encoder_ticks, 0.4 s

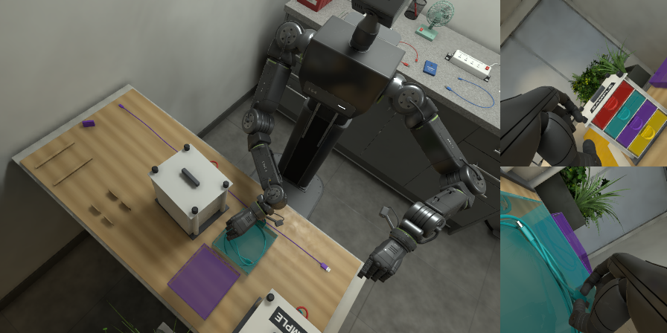R joints 40 -3 -52 64 -36 -72 62, 649 -29 32, 39 -37 -84, 88 -10 46, 2, tips 15 28 91, 16 47 92, 5 38 53, -9 36 47, -18 35 43. L joints 38 66 -28 108 55 -42 13, 602 329 258, 51 -3 -86, -81 32 -49, 15, tips 14 -19 90, 14 -59 92, 6 -36 62, -8 -34 55, -18 -32 50. Torso joints 799. Base. Camera 944 83 1010, -49 -18 -85, -54 83 14
2500,2016,1455,2774,1642,1226,2748,2,15,28,91,16,47,92,5,38,53,-9,36,47,-18,35,43,2485,2802,1724,3273,2669,1566,2195,15,14,-19,90,14,-59,92,6,-36,62,-8,-34,55,-18,-32,50,799,0,0,2048

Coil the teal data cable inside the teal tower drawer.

2501,2019,1456,2776,1644,1229,2745,0,18,49,77,20,27,75,5,38,53,-9,35,47,-18,35,43,2485,2798,1723,3275,2663,1564,2199,16,14,-19,90,14,-60,91,6,-36,62,-8,-34,55,-18,-32,50,799,0,0,2048
